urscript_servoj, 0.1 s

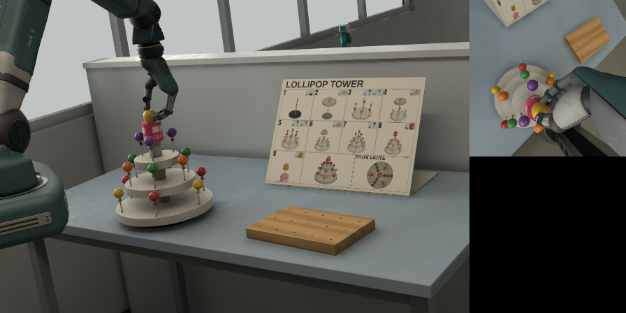R joints -41 25 94 61 91, 436 367 278, -38 47 -80, 51 -61 -60, 18, tips 14 33 124, 21 65 125, 4 67 124. Torso joints 657. Base. Camera 30 -1349 598, 32 91 -26, 92 -36 -13
servoj([-0.7094, 0.4422, 1.6326, 1.0610, 1.5869])
rq_move(207)
set_thumb([0.014, 0.033, 0.124])
set_index([0.021, 0.065, 0.125])
set_middle([0.004, 0.067, 0.124])
set_torso([0.657])
set_base([0.000, 0.000, 0.0000])

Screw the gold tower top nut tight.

servoj([-0.7315, 0.4035, 1.6975, 1.0431, 2.0928])
rq_move(246)
set_thumb([0.016, 0.037, 0.123])
set_index([0.021, 0.062, 0.124])
set_middle([0.004, 0.066, 0.124])
set_base([0.000, 0.000, 0.0001])
